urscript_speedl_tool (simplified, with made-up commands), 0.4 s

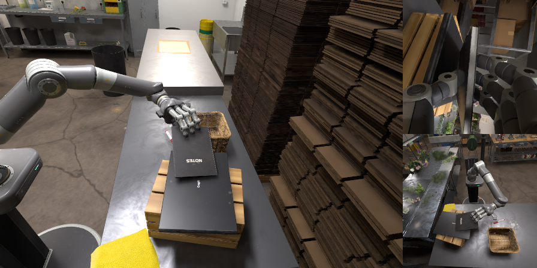R -13 503 668, 61 21 -76, 16 -98 -14, 7, tips 0 -19 175, 30 15 174, 0 10 178, -30 8 178. Camera 761, 4 61 79, 100 -6 0

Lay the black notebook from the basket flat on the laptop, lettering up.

speedl(in_tool([0.003, -0.115, 0.024, 0.00, -0.01, -0.04]), a=5)
rq_move(255)
set_thumb([0.000, 0.000, 0.000])
set_index([0.000, 0.003, 0.003])
set_middle([0.000, 0.002, 0.003])
set_ring([0.000, 0.002, 0.003])
